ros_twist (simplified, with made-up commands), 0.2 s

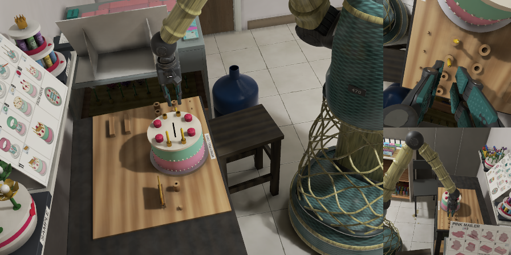R 528 -539 106, 0 0 -100, 76 -65 0, 23. Camera 1337 366 1104, -50 -52 -69, -64 76 -11

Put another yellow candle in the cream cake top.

twist: {linear: {x: 0.001, y: -0.002, z: -0.057}, angular: {x: 0.00, y: 0.00, z: 0.00}}
gripper: {position: 0.023}
